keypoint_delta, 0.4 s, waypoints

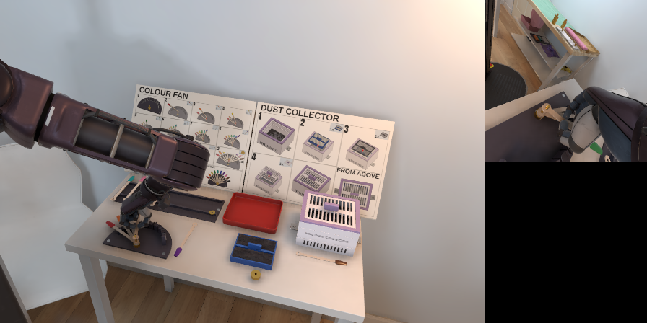R -256 689 707, 1 100 -2, -99 1 -12, 0, tips 15 29 91, 16 45 92, 5 37 55, -9 34 50, -17 32 46. Base. Camera 722, 3 55 84, 100 -5 0

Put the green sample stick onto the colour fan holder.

R500512500t501505497i501494497m500500500r500500500l500501500 B500500500
